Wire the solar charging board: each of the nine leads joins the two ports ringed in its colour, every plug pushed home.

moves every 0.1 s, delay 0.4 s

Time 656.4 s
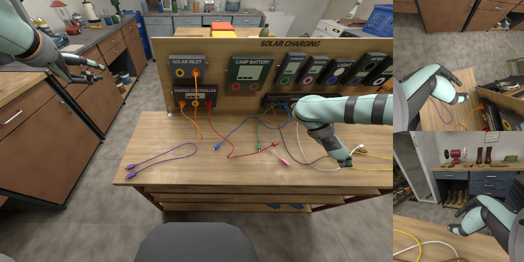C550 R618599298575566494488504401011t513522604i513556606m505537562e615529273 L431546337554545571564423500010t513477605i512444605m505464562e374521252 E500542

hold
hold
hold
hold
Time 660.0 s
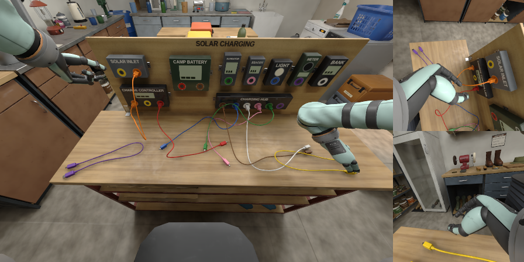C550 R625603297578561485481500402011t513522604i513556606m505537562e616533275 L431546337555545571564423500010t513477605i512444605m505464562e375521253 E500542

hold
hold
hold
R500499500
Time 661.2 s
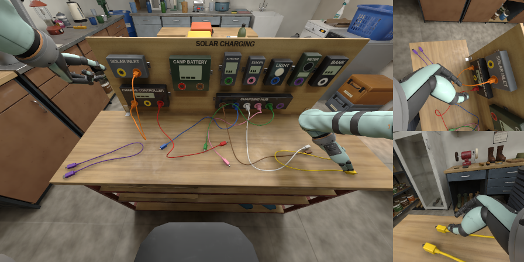C550 R638615302577561485480500402011t513522604i513556606m505537562e616544278 L431546337554545571564423500010t513477605i512444605m505464562e374521252 E500542

R503506499
hold
R499499498
hold
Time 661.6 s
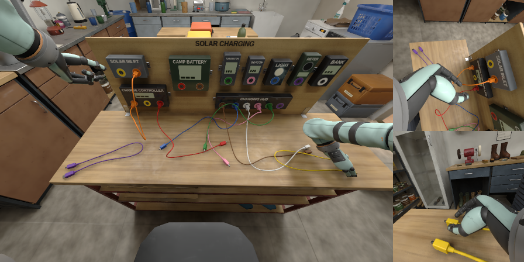C550 R646624301577561485481500402011t513522604i513556606m505537562e617552276 L431546337554545571564423500010t513477605i512444605m505464562e374521252 E500542

Rt500502500i500496500
Rt500505500i500494500
hold
Rt500504500i501493500
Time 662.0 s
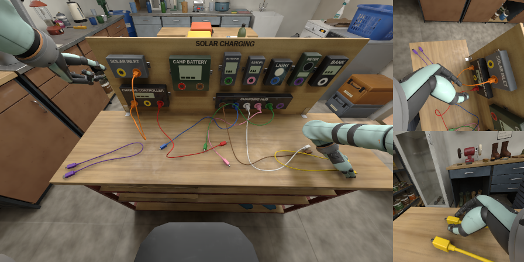C550 R647626301578561485481500402011t513522604i513556606m505537562e617553276 L431546337554545571564423500010t513477605i512444605m505464562e374521252 E500542

Rt500504500i501494500
Rt500504500i501493500
Rt500505499i501493498
Rt501515495i503484493m501500498
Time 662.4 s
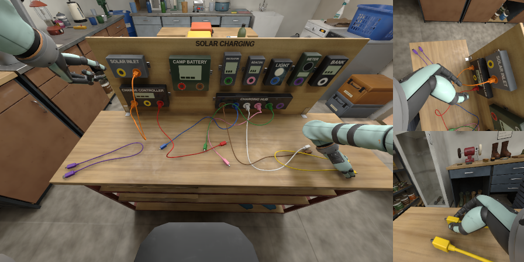C550 R647626301578561485481500402005t513526604i513551606m505537562e617553276 L431546337554545571564423500010t513477605i512444605m505464562e374521252 E500542

Rt503524489i505476487m501500497
Rt503527487i504475486
R498497500t504528487i504474486m500500497
R491489501t504527488m500500497
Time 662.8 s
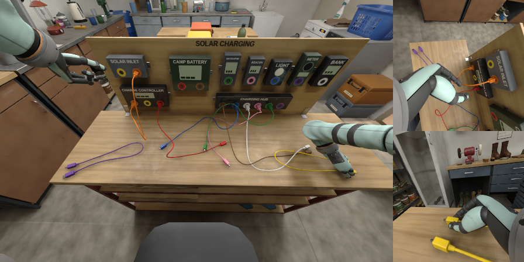C550 R647626301578561485481500402002t513527605i514547606m505537562e617553276 L431546337554545571564423500010t513477605i512444605m505464562e374521252 E500542

R482479502
R476469504m500500497
R473461505
R478453503
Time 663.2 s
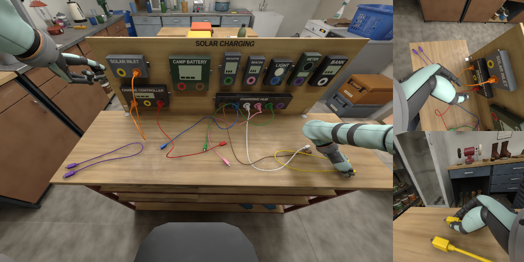C550 R646625301577561485481500402000t512529604i514547606m506537559e617553276 L431546337554545571564423500010t513477605i512444605m505464562e374521252 E500542

R483448502500500500500m500500498
R479450503503495503500
R471454504507489506500e497461487
R465457505509485507500m500501498e497466486
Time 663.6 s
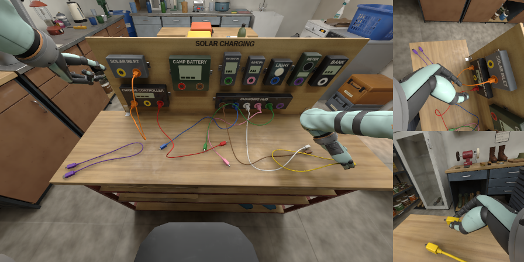C550 R636611303578562486482500402001t512529604i514547606m506537555e616544277 L431546337554545571564423500010t513477605i512444605m505464562e374521252 E500542

R461459506509484507500e497473487
R460461506509484507500e495474489
R461462507509484508500e494475490
R461463507509484508500e494479491
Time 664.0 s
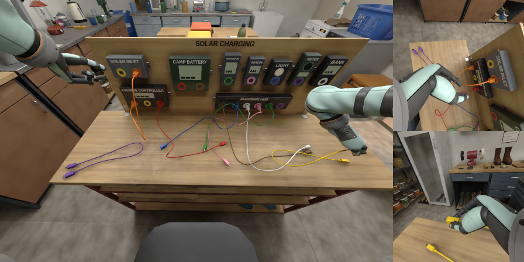C550 R625590305574567500493507400001t512529604i514547606m506537554e615527272 L431546337554545571564423500010t513477605i512444605m505464562e374521252 E500542

R461463506509484508500e492479492
R462461507509484508500e492480492
R464460506510484508500e494483491
R468458505510483508500e495484487
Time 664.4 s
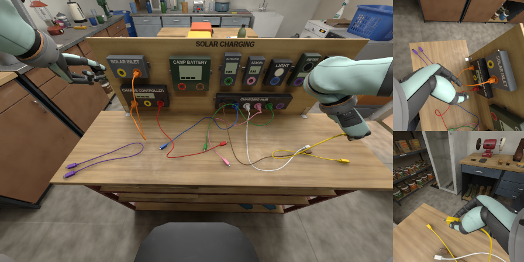C550 R608574309563573527516522404001t512529604i514547606m506538552e614515266 L431546337554545571564423500010t513477605i512444605m505464562e374521253 E500542

R474454504510482508500e498487484
R482450502510483508500
R489447501510483508500t505527487
R494446500510483508500
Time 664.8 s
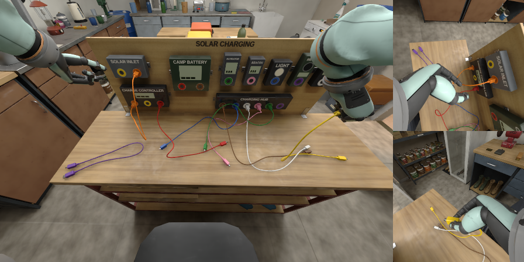C550 R591558313544573551536538415001t512529604i514547606m506538552e612507262 L431546337554545571564423500010t513477605i512444605m505464562e374521253 E500542

R496446499510484508500
R497446499510484508500
R497445500510484507500
R497446500510484507500
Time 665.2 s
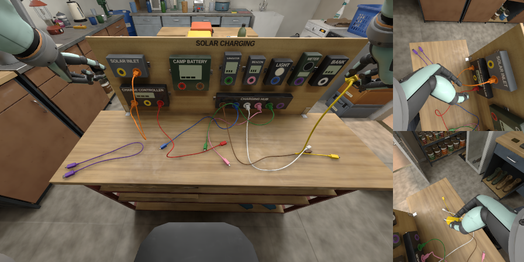C550 R582532315515567573552557436001t513529604i514547606m506538552e614503251 L431546337554545571564423500010t513477605i512444605m505464562e374521253 E500542

R497446500510484508500
R497446500510484508500
R496446501510484507500
R494447503510483508500
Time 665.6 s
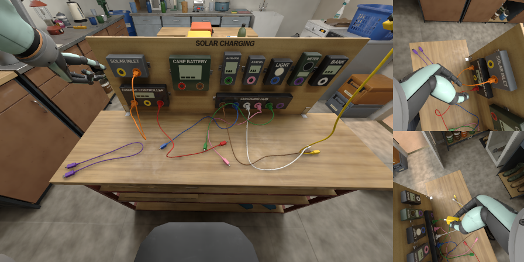C550 R579508315489556582557571459001t513529604i514547606m506538552e615503247 L431546337554545571564423500010t513477605i512444605m505464562e374521253 E500542

R490449505511483508500
R478457510509487506500
R466466516506492504500
R456479521
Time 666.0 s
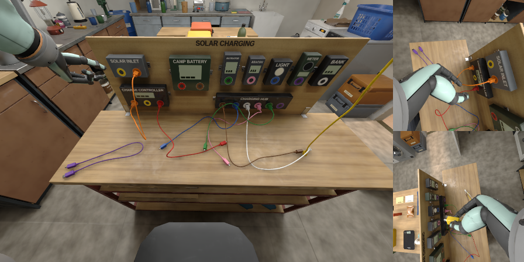C550 R577488316465544583556581481001t513529604i514547606m506538552e614501247 L431546337554545571564423500010t513477605i512444605m505464562e374521253 E500542

R450490523501499501500t506526488
R449495523
R451496522e466487520
R457496519
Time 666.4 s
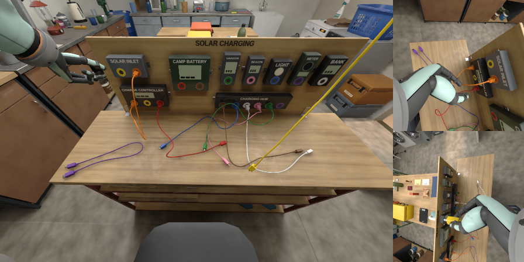C550 R562470322448531579551586499001t513529604i514547606m506538552e603493256 L431546337554545571564423500010t513477605i512444605m505464562e374521253 E500542

R465496515
R480498508
hold
hold
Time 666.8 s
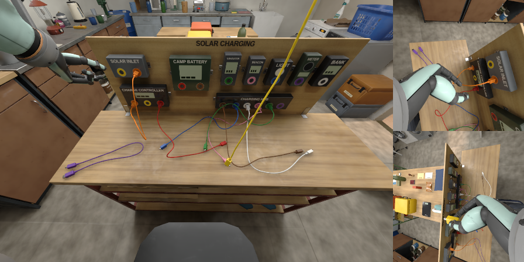C550 R541469332447532579551586499001t515529604i513547606m506538552e588488264 L431546337554545571564423500010t513477605i512444605m505464562e375521253 E500542

R503499498t501526488
hold
hold
hold
